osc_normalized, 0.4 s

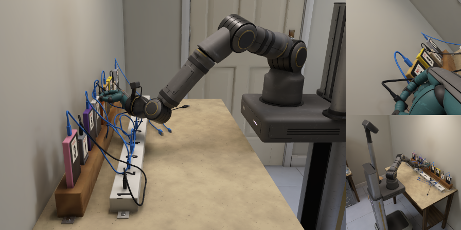R 675 81 964, 100 1 0, 1 -100 2, 0, tips 16 31 90, 16 45 92, 6 38 53. Base. Camera 473 1068 1243, -3 -94 -33, -100 3 1

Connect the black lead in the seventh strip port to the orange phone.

[-0.015, 0.003, -0.014, -0.019, 0.144, 0.006, 1.00, 0.000, 0.000, 0.000, 0.000, 0.000, 0.000, 0.000, 0.000, 0.000, 0.000, 0.000, 0.000]
